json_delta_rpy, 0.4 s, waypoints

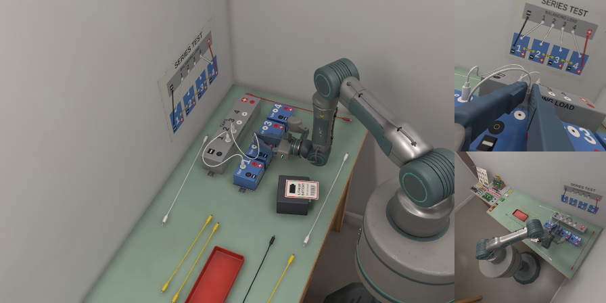R 673 -150 111, 98 21 1, 21 -98 0, 7. Camera -12 893 1447, 41 -52 -75, -83 -56 -7

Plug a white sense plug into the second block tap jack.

{"arm": {"position": {"x": 0.1, "y": 0.4, "z": -4.8}, "rotation": {"roll": -0.2, "pitch": 0.4, "yaw": 0.0}, "grip": 0.06}}
